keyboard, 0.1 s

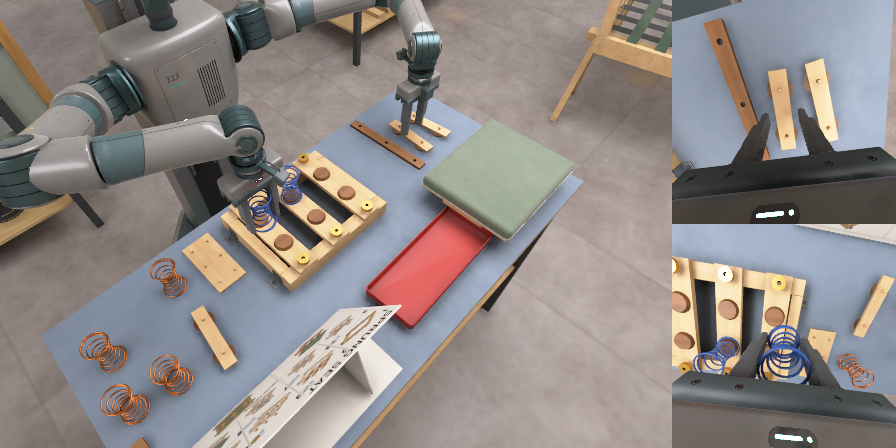R -181 752 550, -1 100 0, -71 -1 -71, 58. L 212 862 973, 0 100 0, 76 0 65, 50. Base. Camera 1771, -2 82 58, 100 2 0

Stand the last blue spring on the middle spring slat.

R> d22 f7 w16 x11
